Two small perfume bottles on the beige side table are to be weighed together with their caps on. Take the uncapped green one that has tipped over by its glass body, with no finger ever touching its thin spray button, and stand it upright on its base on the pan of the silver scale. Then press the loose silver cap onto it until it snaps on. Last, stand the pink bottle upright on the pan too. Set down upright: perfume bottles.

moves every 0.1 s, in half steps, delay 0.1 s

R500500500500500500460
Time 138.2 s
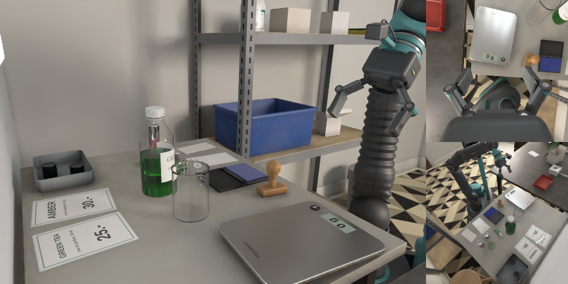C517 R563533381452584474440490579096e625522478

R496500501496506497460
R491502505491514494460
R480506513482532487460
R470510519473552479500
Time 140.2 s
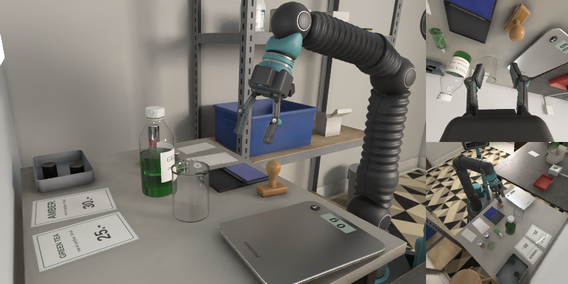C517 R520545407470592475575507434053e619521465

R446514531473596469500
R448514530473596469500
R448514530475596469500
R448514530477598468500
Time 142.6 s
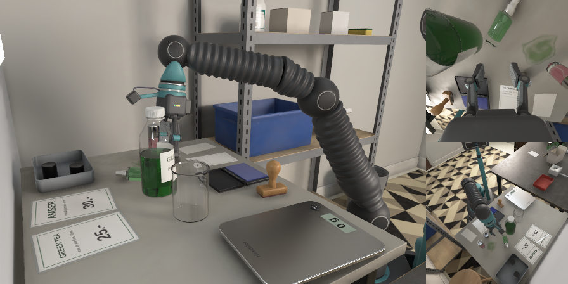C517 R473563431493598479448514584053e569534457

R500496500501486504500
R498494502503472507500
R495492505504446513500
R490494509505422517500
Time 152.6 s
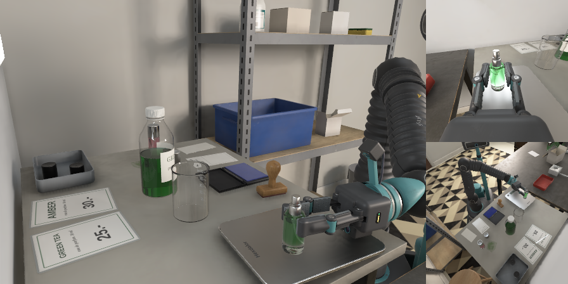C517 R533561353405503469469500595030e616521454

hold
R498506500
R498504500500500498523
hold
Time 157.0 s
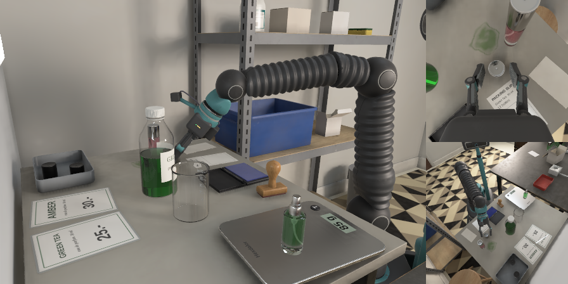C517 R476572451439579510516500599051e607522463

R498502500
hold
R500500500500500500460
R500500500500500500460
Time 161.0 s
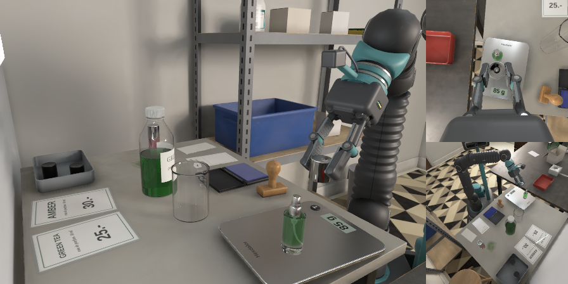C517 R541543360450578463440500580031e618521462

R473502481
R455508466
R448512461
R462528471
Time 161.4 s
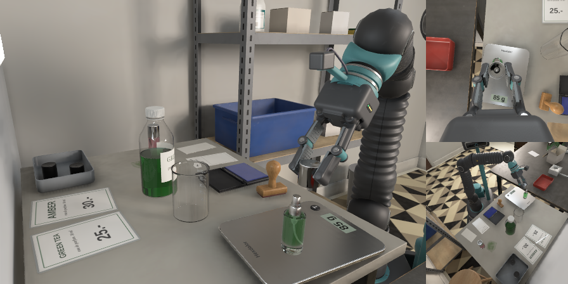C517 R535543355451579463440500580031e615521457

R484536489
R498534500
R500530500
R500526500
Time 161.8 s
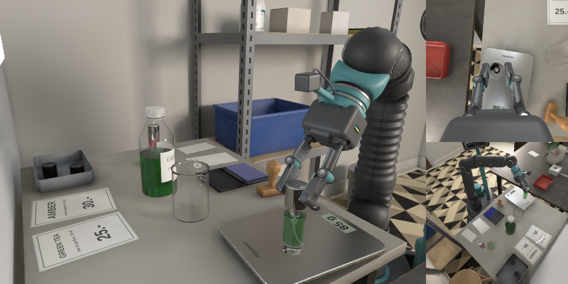C517 R531550352450578463440500580031e612522453

R498522500
R498520500
R496522497
R496522497502500498500
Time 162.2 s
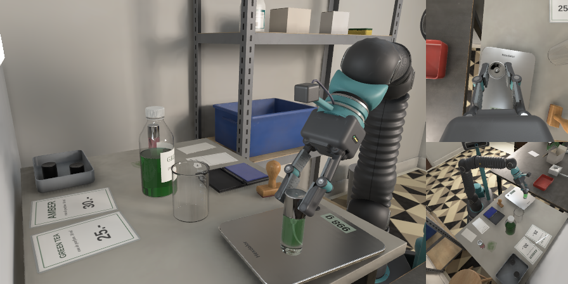C517 R531553352450578462440501580031e613522454

R496524497
hold
hold
R496514497
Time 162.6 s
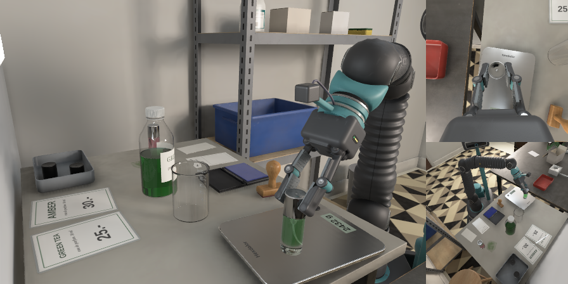C517 R531553352449577462440500580031e613522454

R498504498
R498494500
R500486500
R502486502
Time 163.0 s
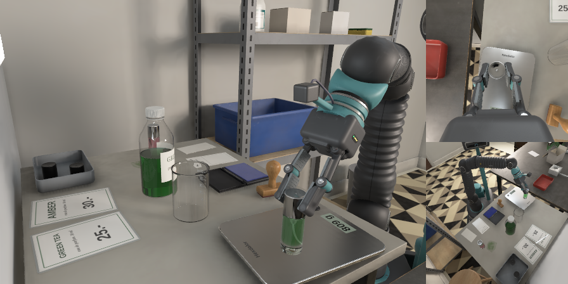C517 R531552352450578463440500580031e612522453

R502492502
hold
R500498500
hold
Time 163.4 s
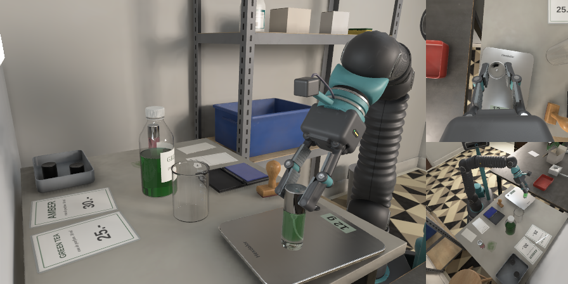C517 R531551352451579463440500580031e612522453

R500502500
R500508500
R500512500
R500512500
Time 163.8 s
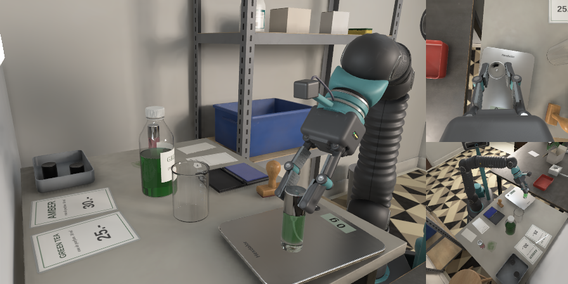C517 R531552352450579463440500580031e612522453

hold
hold
R500504500500500500523
hold
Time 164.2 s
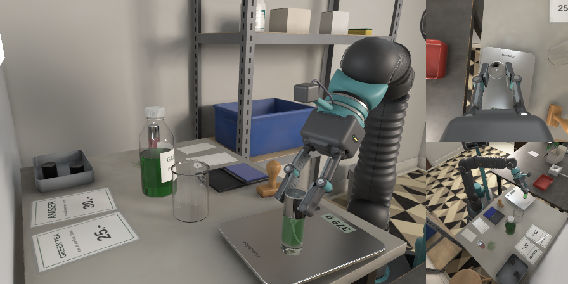C517 R531553352450578463440500580031e612522454

R500504500
hold
hold
hold
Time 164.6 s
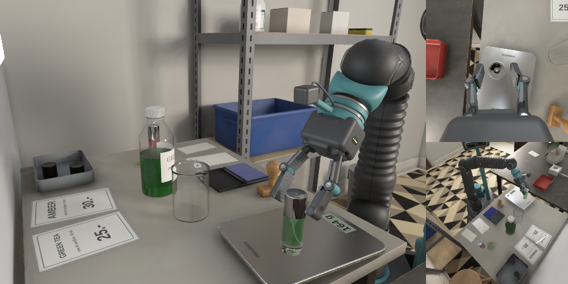C517 R531554352450578463440500580054e612522454

R503494505
R511482510
R516464525500502500500
R519448546500506500500
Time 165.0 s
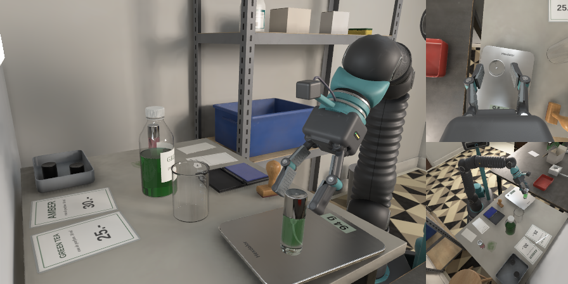C517 R532551354450578463440500580054e613522455

R500454571500512500500
R466480592500518500500
R438506603502524500500
R431512608502526500500
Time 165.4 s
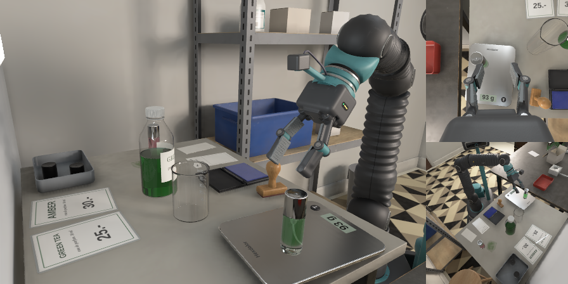C517 R529544369447578467448500586054e617521462

R431512608500526502500
R431512608500526502500
R431512608502526502500
R431514608502526500500
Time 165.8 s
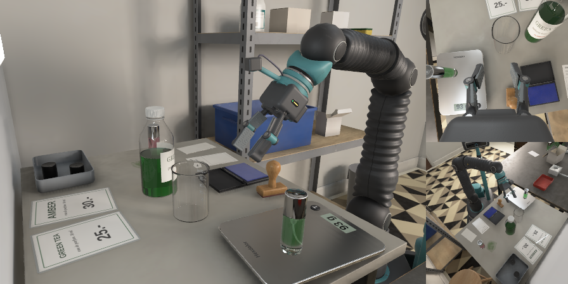C517 R515547392441578477465500594054e621521466

R429512608502526502500
R429512608502526502500
R431512608502528502500
R431514608500528502500
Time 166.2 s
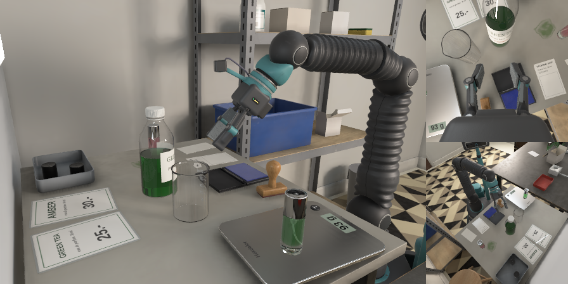C517 R501549414438577489482500598054e622521466

R429512608500526502500
R429512608502526500500
R431512608502526500500
R429514608502526502500
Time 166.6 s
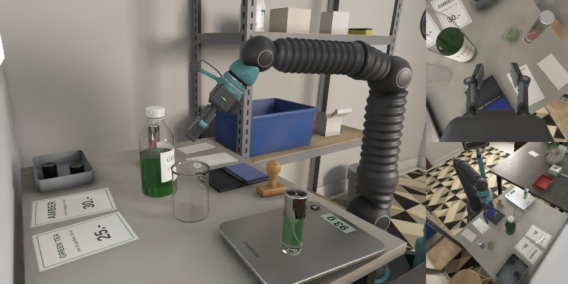C517 R487552437437577500501500600054e617521464

R430520600502526502500
R433532586502526502500
R447540562502522502500
R464538532502516502500
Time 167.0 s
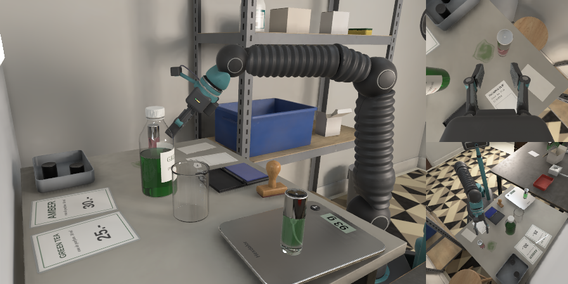C517 R474557456437577512518500598054e607522463

R480526511
R491512503500504500500
R498502502
hold
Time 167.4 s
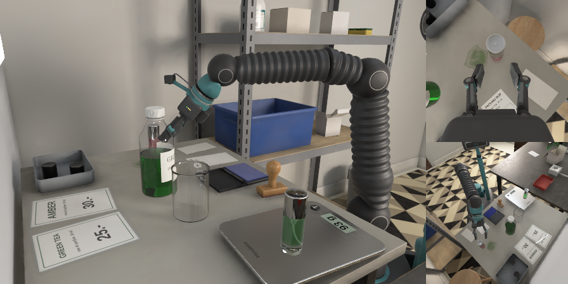C517 R470561459438577515524500597054e602522463

hold
R490506500
R477512504500500500496
R462526510
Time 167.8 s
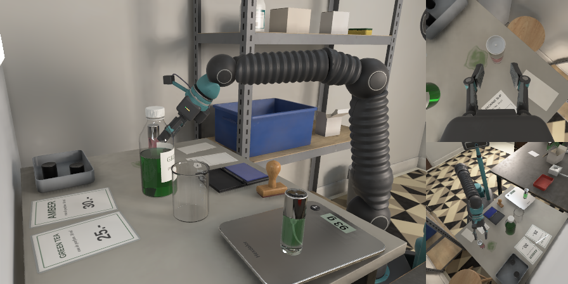C517 R469562459438577515524500597054e601522463

R456532511
R460534509
R475524506
R489512504
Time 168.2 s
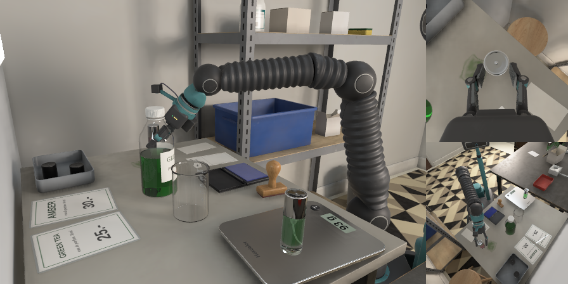C517 R461568461438577515524500597050e593524462

hold
hold
R500500500500500502460
R500500500500500502460
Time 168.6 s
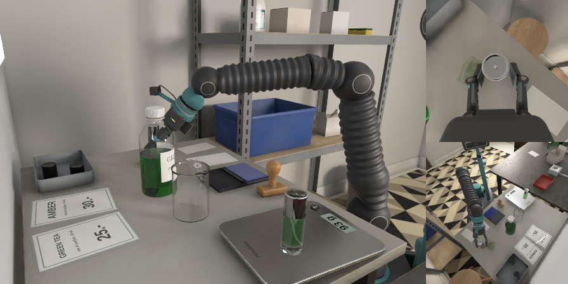C517 R460569462438577515524500597050e592525462

R500500500500500500460
hold
hold
R500500500500500500460
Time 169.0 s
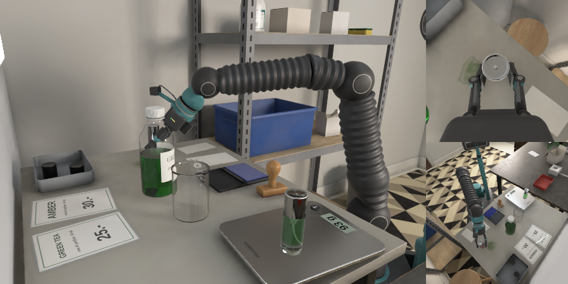C517 R460569462437576515524500597033e592525462

hold
hold
hold
hold
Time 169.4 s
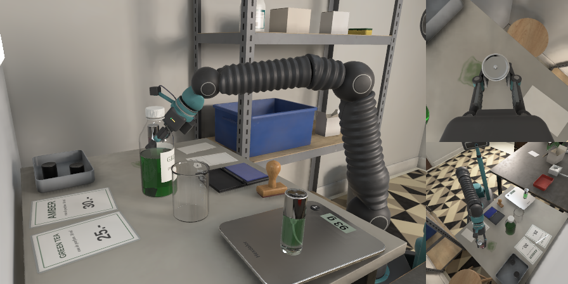C517 R460569462437576515524500597031e592525462

hold
hold
R504488499
R511474494500498500500
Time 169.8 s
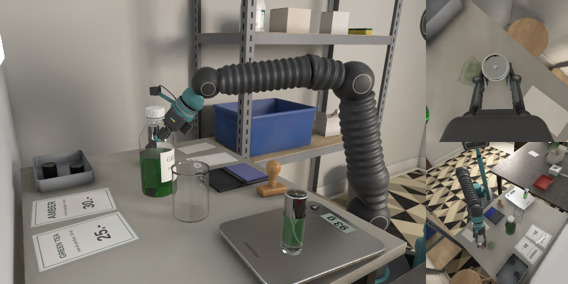C517 R460569462437576515524500597031e592525462

R529458474500494500500
R547454451500488500500
R563464427500484500500
R572480413500480500500
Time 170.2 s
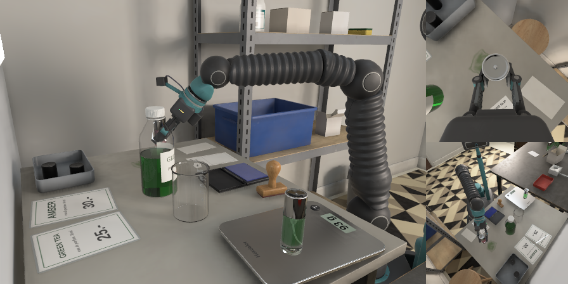C517 R467561454436576512518500598031e598523462

R577490405500476500500
R579492404498476500500
R577492403498476498500
R577492403498476498500
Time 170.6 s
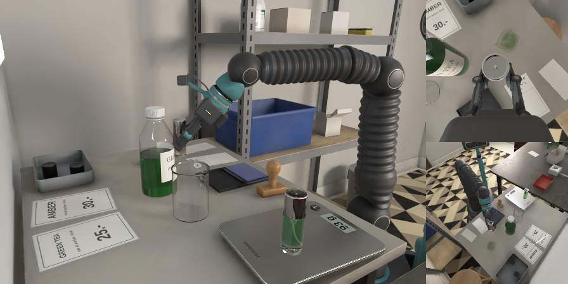C517 R483559435435576502503500600031e611521462

R577492403500474498500
R577490403500476500500
R577490403498476500500
R577490403498476500500
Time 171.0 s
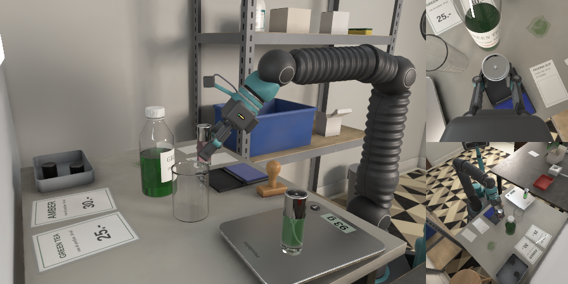C517 R498557415436576491486499599031e620521465

R577492403498474498500
R579492402498474498500
R579490404498476500500
R577490402500476500500
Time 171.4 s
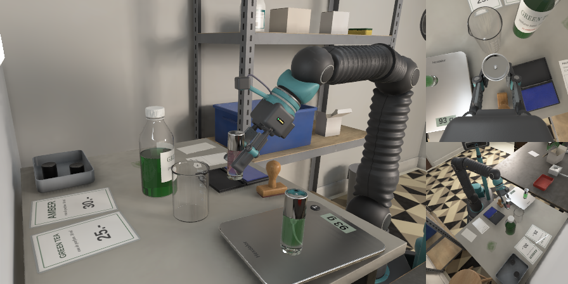C517 R515555395438576480469500595031e623521468

R577492402500476498500
R575496405498476498500
R567510416498476500500
R554526430498476500500
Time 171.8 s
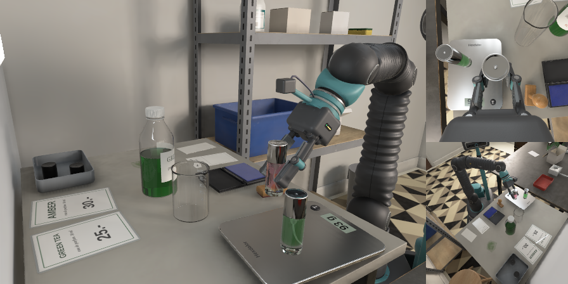C517 R530554375443576470454500589031e622521468

R534534457498480500500
R513532482498488500500
R503520496500494500500
hold
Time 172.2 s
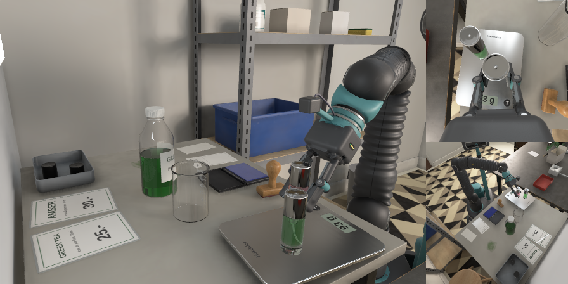C517 R536561367446576463444500583031e622521468

hold
hold
R500510500
R500520500
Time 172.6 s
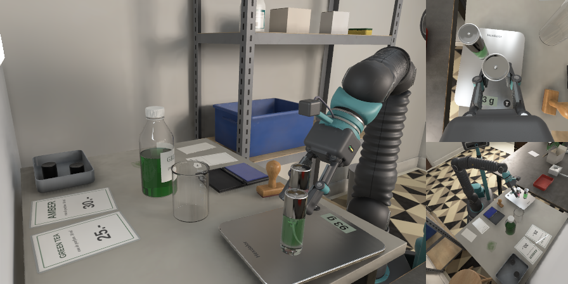C517 R536561367446576463443500582031e622521468

R500524500
R502518500
hold
hold
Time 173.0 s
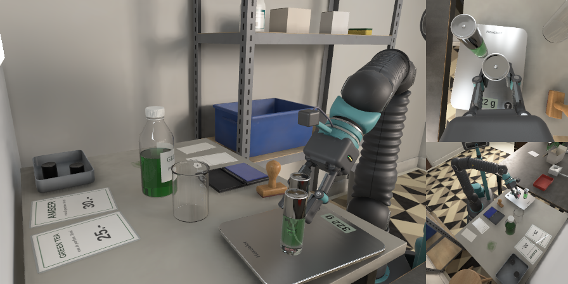C517 R536565367446576463443500582031e622521468

hold
R498506500500500498523
hold
hold
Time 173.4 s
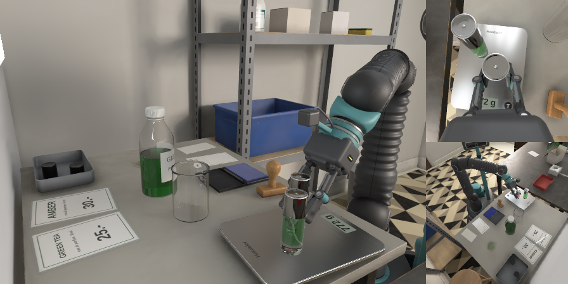C517 R536565367447576463443500582031e622521468

hold
R500500500
hold
R506492503
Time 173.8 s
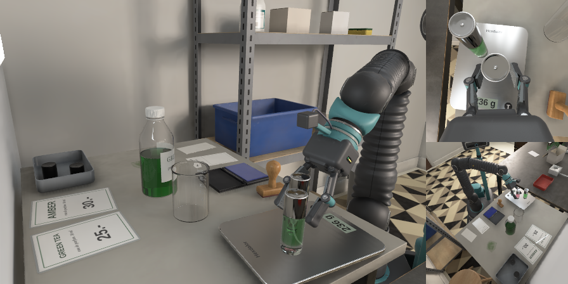C517 R536566367447576463443500582054e622521468

R511484508
R524464516
R538444527
R549428535
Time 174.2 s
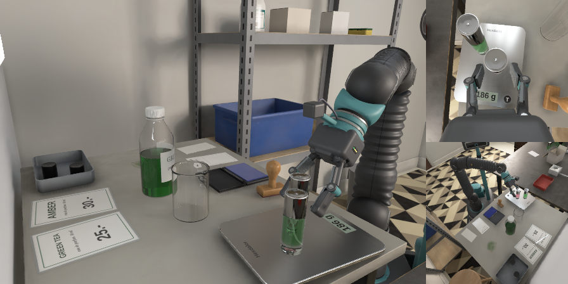C517 R540560369447576463443500582054e623521470

R551422537
R543434532500500500540
R531452521500500500540
R516474511500500500540
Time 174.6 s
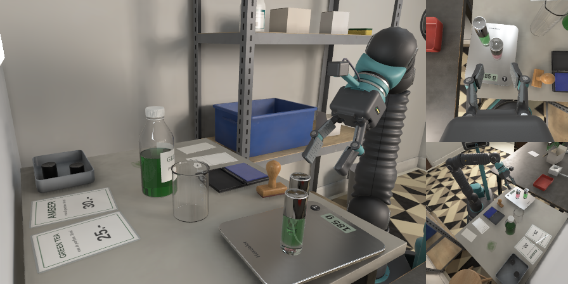C517 R549546376447576463443500582054e628522479

R505488505500500500540
R500500502502500500540
R500502500502500500535
R500500498500500500500
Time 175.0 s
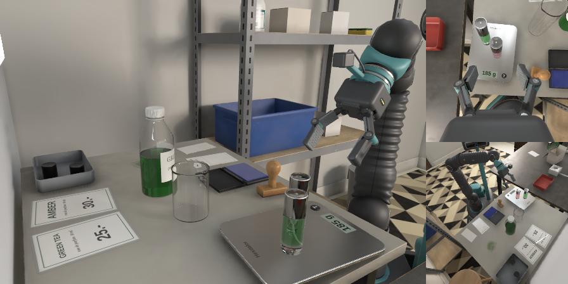C517 R551544377446576463443500582087e628522480

R500500500
hold
hold
hold
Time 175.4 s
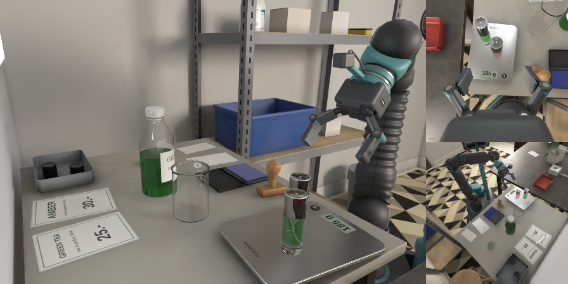C517 R551544377446576463443500582096e628522480

hold
hold
hold
hold
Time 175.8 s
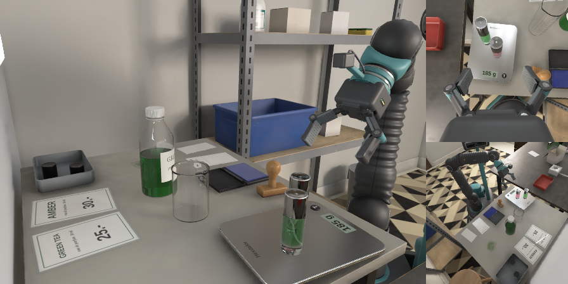C517 R551544377447576463443500582096e628522480

hold
hold
hold
hold
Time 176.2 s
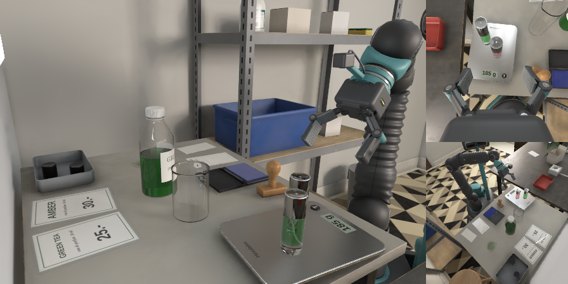C517 R551544377447576463443500582096e628522480

hold
hold
hold
hold
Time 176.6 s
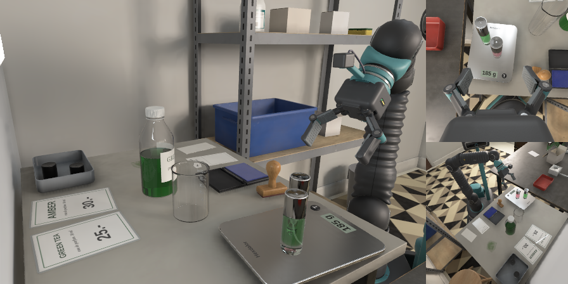C517 R551544377447576463443500582096e628522480

done
